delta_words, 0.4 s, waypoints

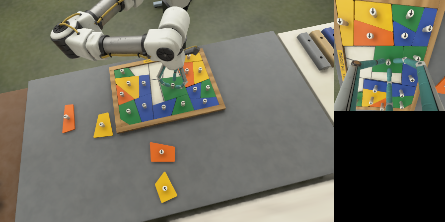R 3 646 395, -1 100 -1, -22 -2 -98, 28, tips 0 -20 199, 18 10 199, -17 10 199. Base. Camera 700, -3 92 38, 100 4 0

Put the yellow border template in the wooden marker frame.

R right 137 up 11 near 88 cw 24 open 1t500500500i500500500m500500500 B500500500
